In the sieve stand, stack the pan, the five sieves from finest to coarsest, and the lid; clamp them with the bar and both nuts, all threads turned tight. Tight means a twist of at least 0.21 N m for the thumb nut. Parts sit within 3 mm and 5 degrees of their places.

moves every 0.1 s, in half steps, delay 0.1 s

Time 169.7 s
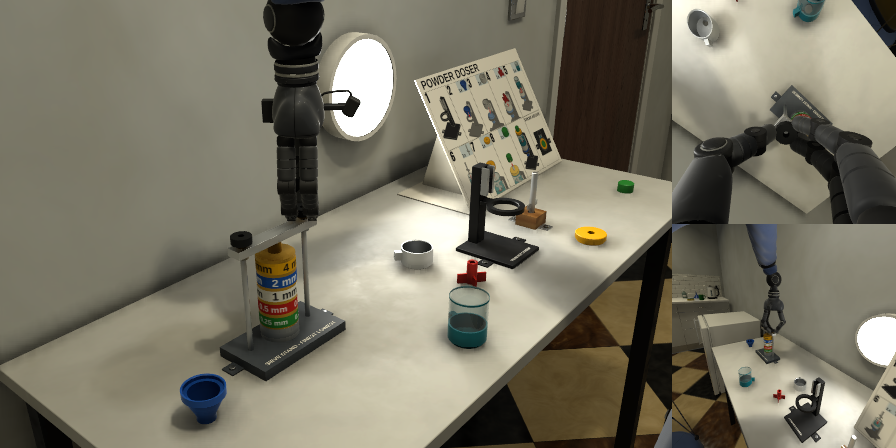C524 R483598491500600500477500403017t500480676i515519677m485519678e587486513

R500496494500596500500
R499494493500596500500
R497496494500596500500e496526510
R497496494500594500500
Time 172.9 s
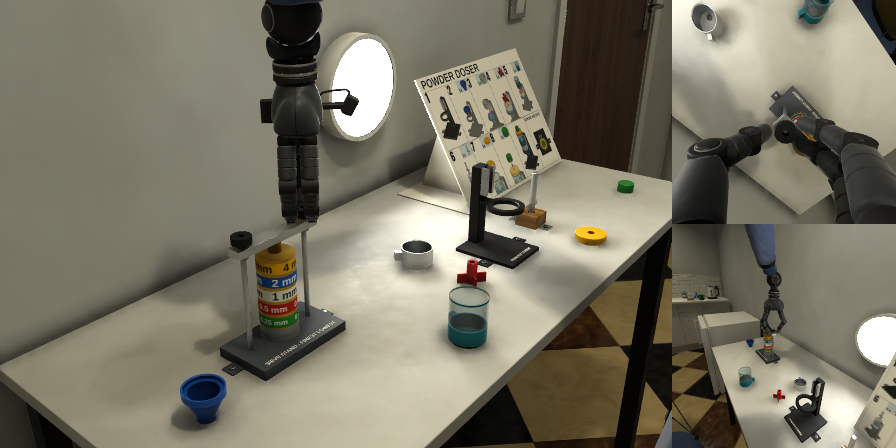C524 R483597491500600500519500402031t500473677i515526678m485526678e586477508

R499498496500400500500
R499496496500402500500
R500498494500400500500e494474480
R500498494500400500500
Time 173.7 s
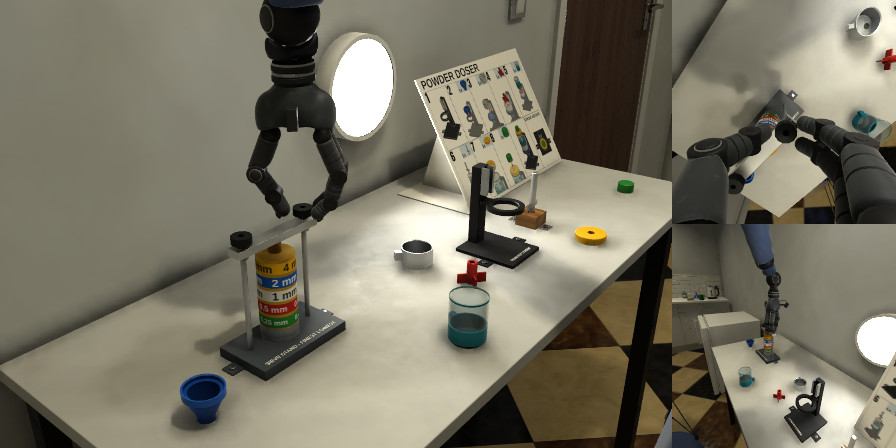C524 R483598490500600499599500513031t500473677i515526678m485526678e583464498

R503496497501400501500
R501496496500400500500e488470469
R501498496500398500500
R501498496500396500500
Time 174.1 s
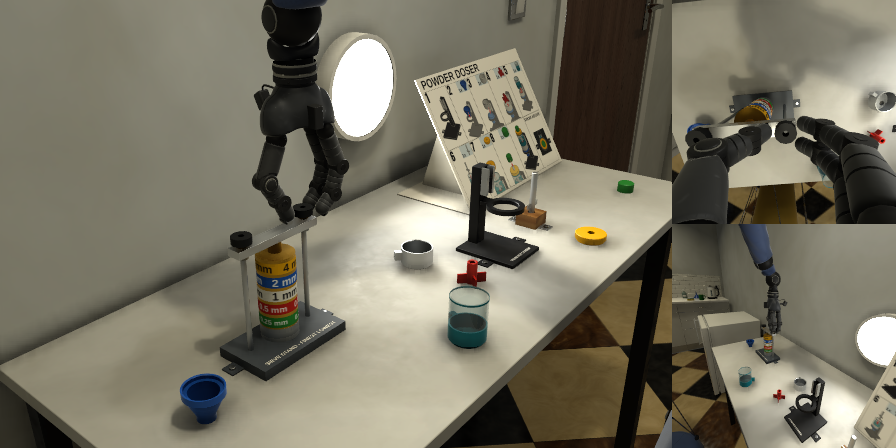C524 R483598490500600500564500577031t500473677i515526678m485526678e581457491

R501498496500394500500
R503498497500396500500t500502499i500499500m500499500e484472465
R501496499500396500500t500506499i500496500m500496500
R501496499500396500500t500505500
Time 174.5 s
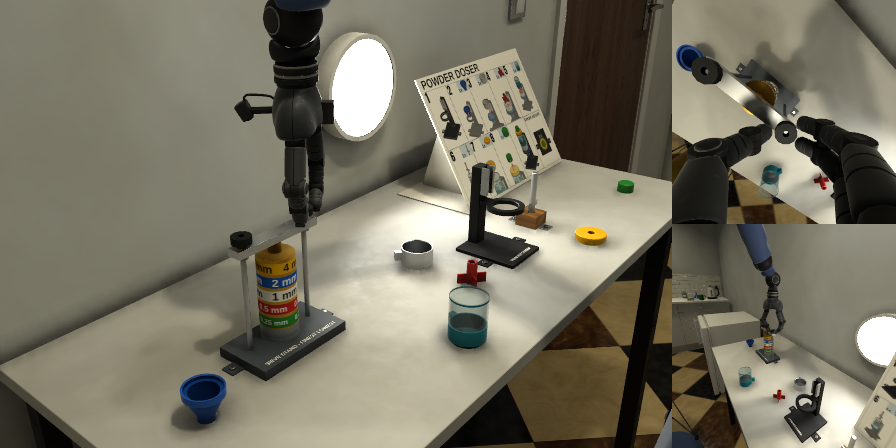C524 R483598490500600500490500599028t500474676i515525678m485525678e578450482

R501496499500420500500t500504500i500496500m500496500
R501498499500462500500t500499500i500496500m500496500
R501498499i500496500m500496500
Rt500511496i500494498m500494498
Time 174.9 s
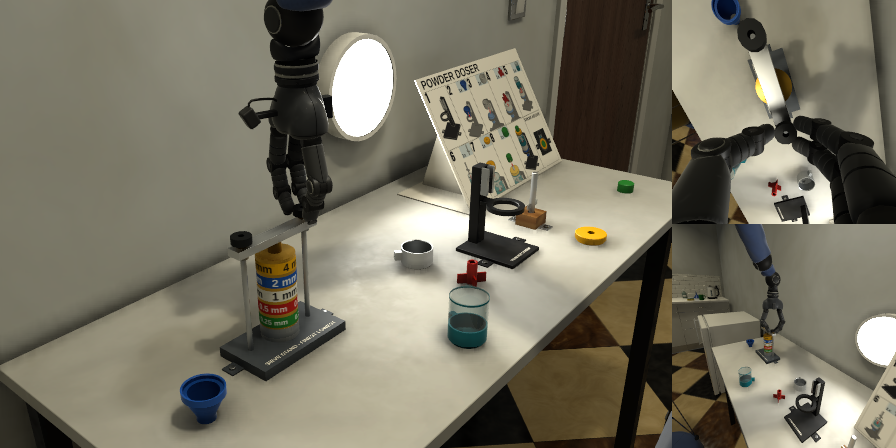C524 R484598490500600500455500589023t500476677i515521678m485521678e577447479

R500498497500500500500t500522491i500487495m500487495
Rt500530487i500481492m500481492
Rt500528487i500481492
R500496497500522500500i500480492
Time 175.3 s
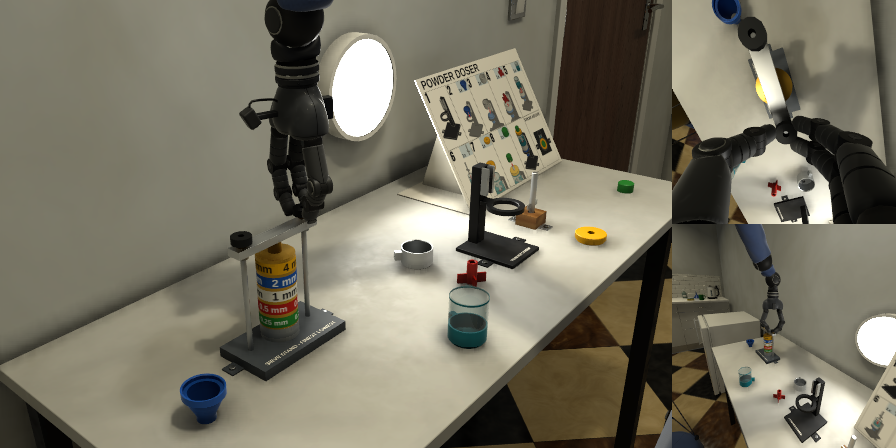C524 R484598490500600500455500589018t500480676i515520677m485519677e577447479

R497496497500562500500t500526488e519550564
R497496497500592500500t500525489i500481492e535594610
R497496500500600500500t500523489m500483493e529590596
R497496500500602500500t500523490i500482493
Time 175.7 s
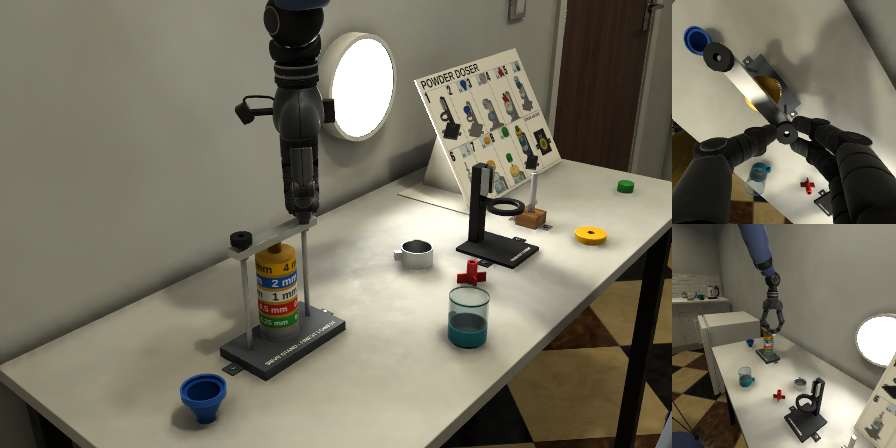C524 R483598490500600500511501599017t500480676i515519677m485519677e583461495

R497496497501602499500i500484494m500485495
R497496497501602499500
R499496499500600500500t500523490
R500496500500600500500e503534523
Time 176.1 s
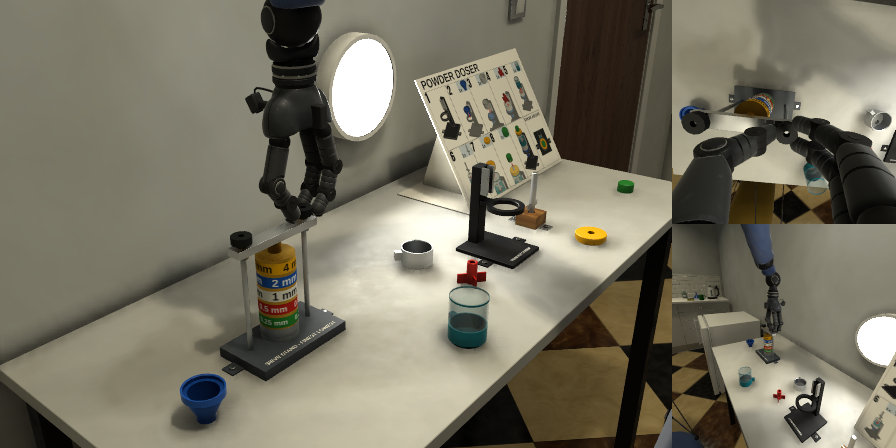C524 R483598490500600500576500565017t500480676i515519677m485519677e584469502

R500496500501600499500t500521491i500484494m500485494
R500496500501600499500t500520491i500485494m500487495
R500496500500598500500i500486495
R501496499500594500500e502524516
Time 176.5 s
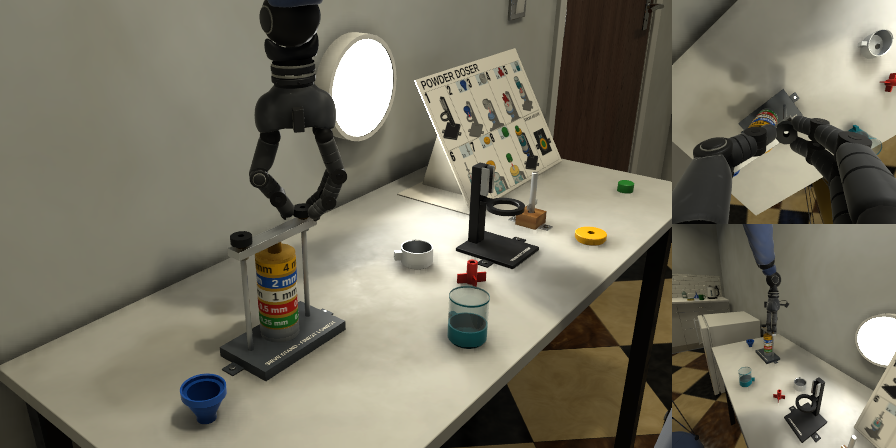C524 R482598490500600499600500496017t500480676i515519677m485519677e585476507

R501496499501588499500e497508506
R501496499501588499500t500519492
R501496499500594500500e503524514
R501496499500598500500m500487495
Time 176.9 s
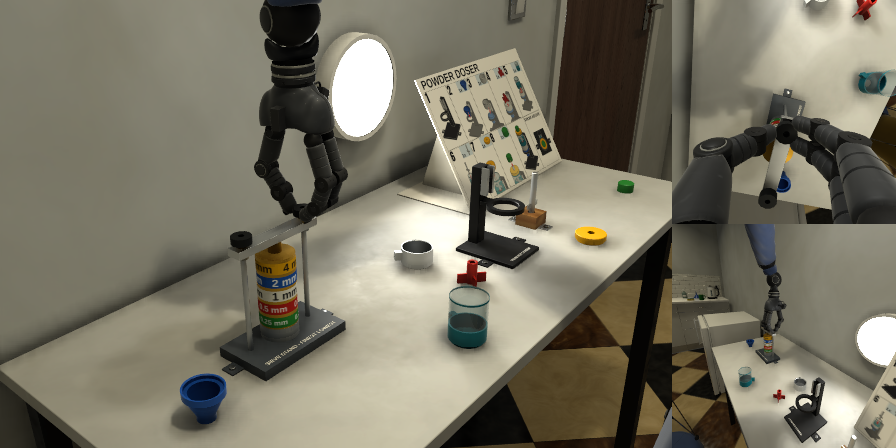C524 R483598491500600499575500434017t500480676i515519678m485519677e586479509

R503496497501600499500
R503496497501600499500
R501496496500598500500e502528516
R501496496500598500500
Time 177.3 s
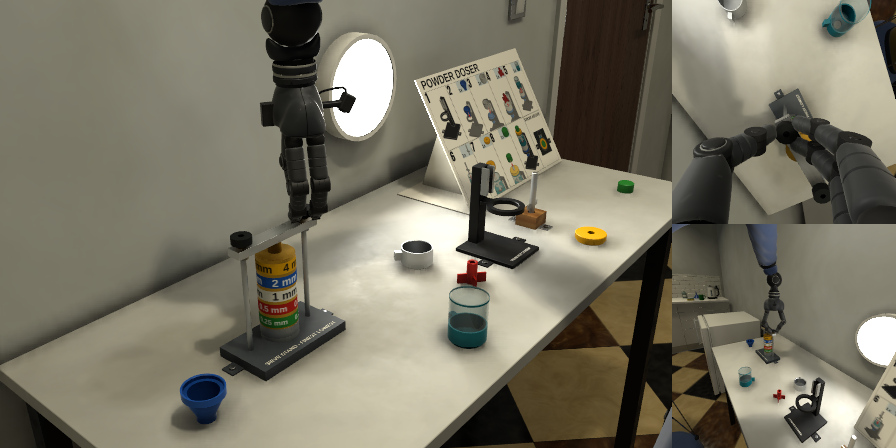C524 R483598491500600499510499401017t500480676i515519678m485519677e587485512

R501496496500596500500
R501496496501594499500e500526511
R500496494501596499500
R500496494500596500500e499524510
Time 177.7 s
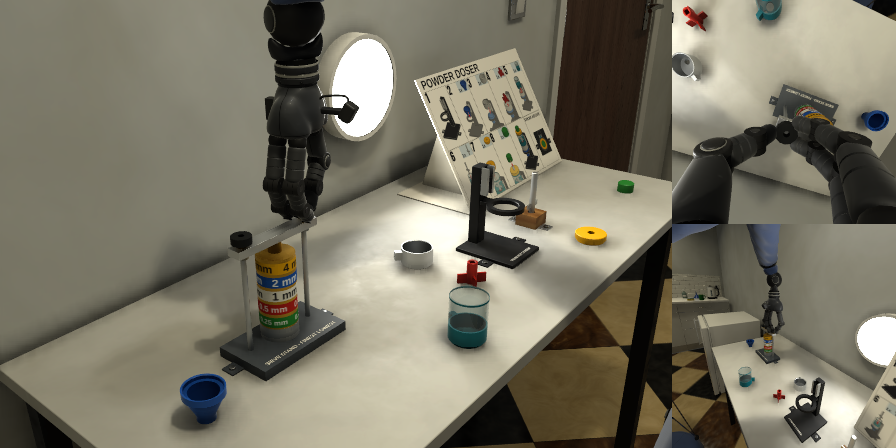C524 R484598491500600500442500419017t500480676i515519678m485519677e587491515

R500496494500596500500
R500496494500594500500e500522508
R499496496500590500500e499492496
R499494496501586501500e499486493
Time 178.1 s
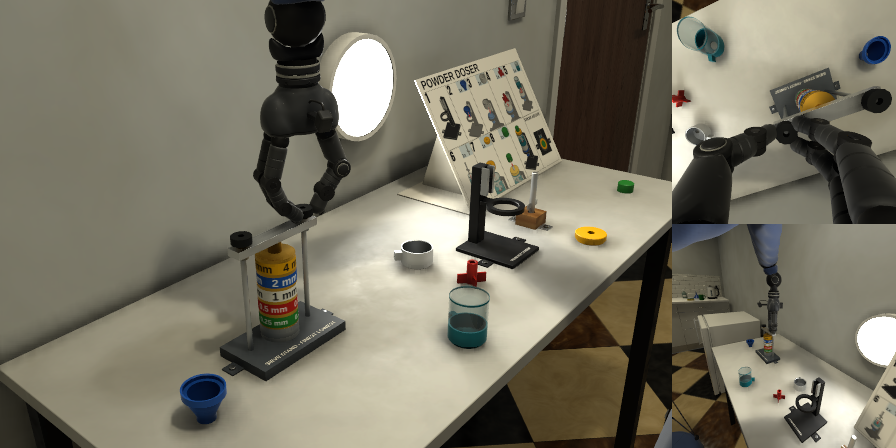C524 R484598491500600499403500475017t500480676i515519678m485519677e587493516

R499494496503590500500
R499496496500594500500e500520508
R499496496500594500500t500510496i500492497m500493497
R499494496500592500500t500501500i500499500m500499500e497516506
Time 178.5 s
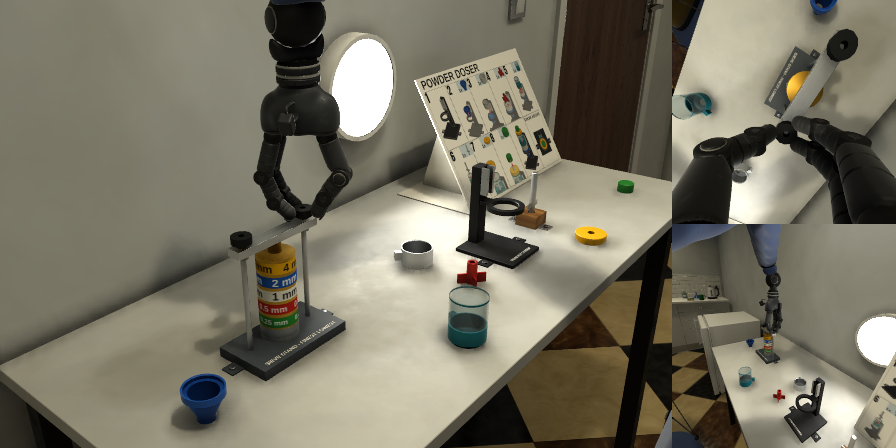C524 R484598490500600500409500542017t500480676i515519678m485519677e587495517

R497494497500588500500t500499500i500501500m500501500e499490496
R497496497500560500500t500498500i500503500m500502500
R499496496t500497499i500504500m500504500e500492497
Ri500504500m500504500
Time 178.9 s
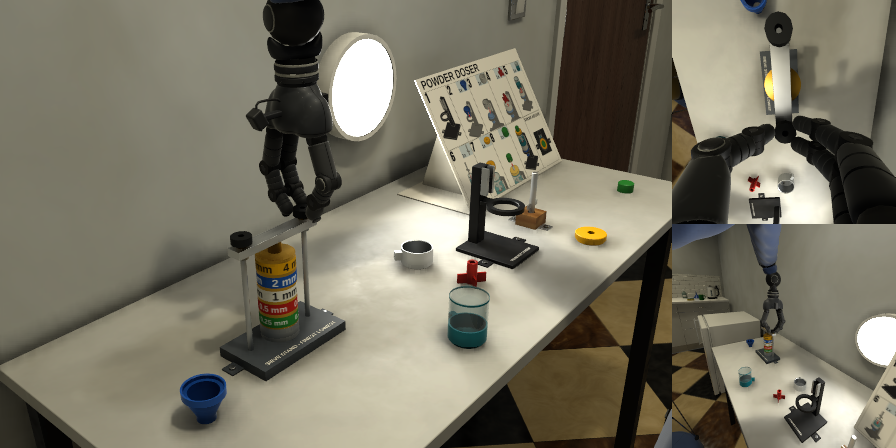C524 R483598490500600500435500576023t500476676i515522678m485522677e587493516

hold
Rt500498500i500502500m500502500
Ri500502500m500502500
R500496497501486501500
R500496497501450501500
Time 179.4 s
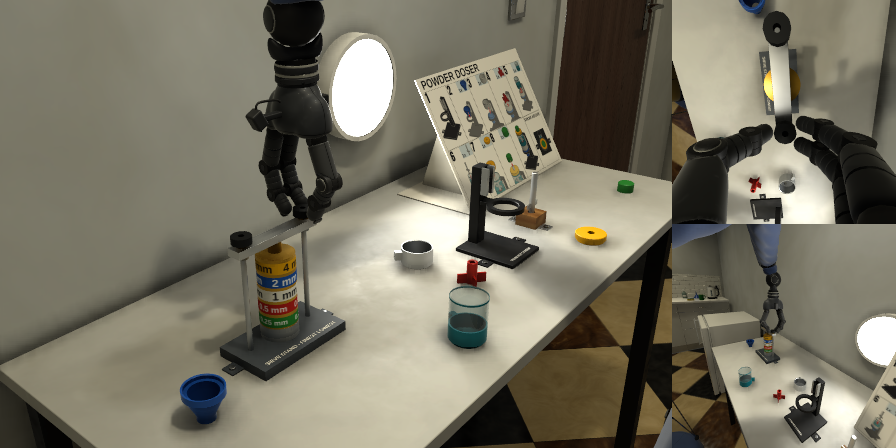C524 R483598490500600500434500575029t500474676i515525678m485525678e587492516

R501494499500418500500e500482492
R501496499500404500500
R501496499500402500500
R501498499500404500500e496482490
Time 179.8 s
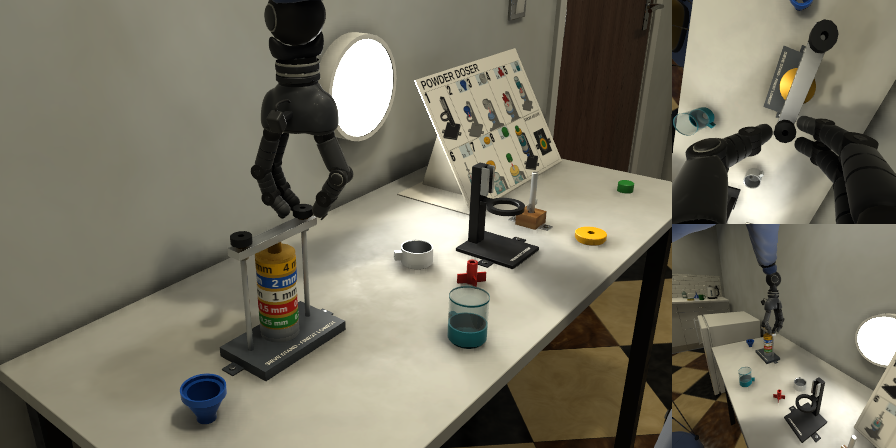C524 R484597490499600500403500525030t500473676i515526678m485526678e587488514

R499498499500406500500
R499496499500404500500e494476486
R499498499500404500500
R499496499500404500500
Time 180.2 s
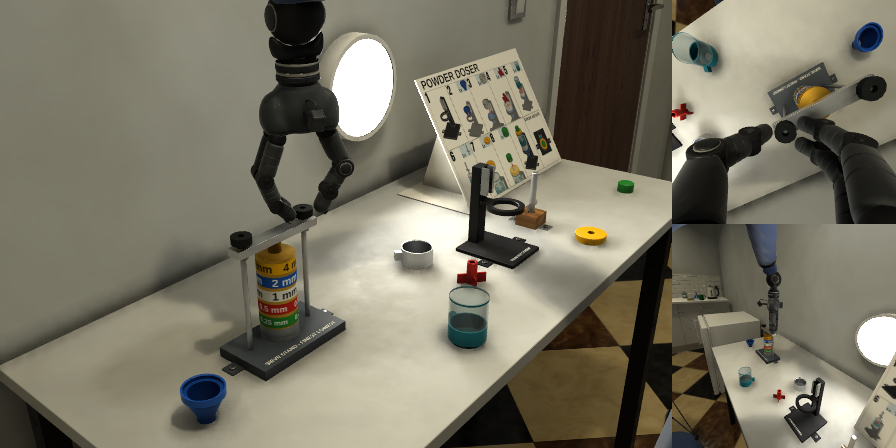C524 R484598491500600499410500455030t500473676i515526678m485526678e587482511

R499496499500402500500e496474484
R499496499501402501500
R499496496501402501500
R499498496500402500500e491476483
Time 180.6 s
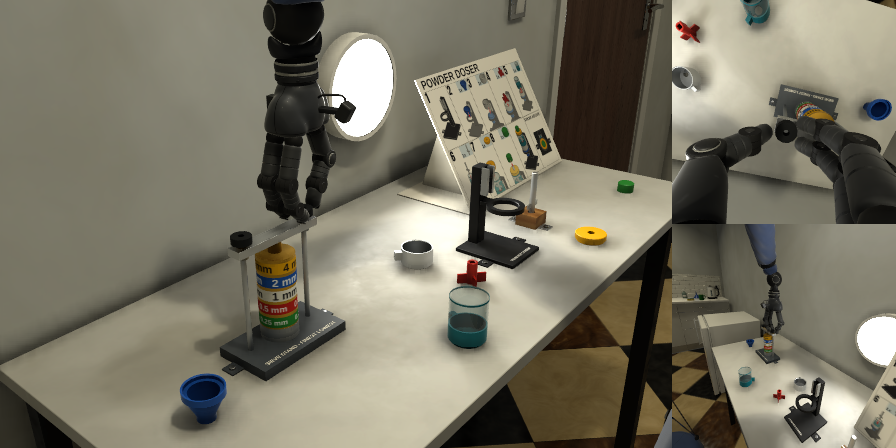C524 R483597491500600500464500407030t500473676i515526678m485526678e586477508

R497498497500400500500
R497496497500400500500
R500498494500400500500e491474477
R499496496501400501500
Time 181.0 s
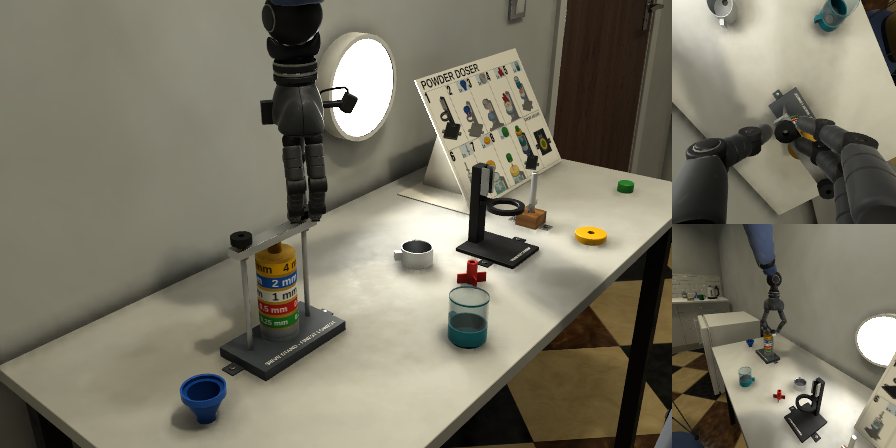C524 R483597491500600499537499407030t500473676i515526678m485526678e585470503

R500496494501402501500
R499496496500400500500e489470475
R499498496500400500500
R499496496500400500500
